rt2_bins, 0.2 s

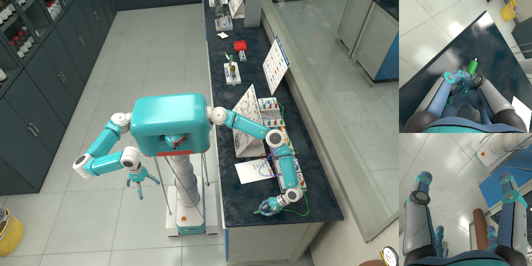R 401 -120 1176, 0 0 -100, 0 100 0, 126, tips 0 -73 123, 72 0 123, 0 72 123, -72 0 123. L 445 461 881, 7 -71 -71, 7 -70 71, 0, tips 0 -18 96, 0 0 120, 0 16 68, -14 0 124. Base. Camera 1050 222 2226, -67 -5 -74, 3 100 -8

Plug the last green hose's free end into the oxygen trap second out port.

0 128 128 128 128 128 128 0 128 128 128 128 128 128 128 128 128 128 128 128 129 128 130 128 128 128 255 128 128 128 128 128 128 128 128 128 128 128 128 128 128 128
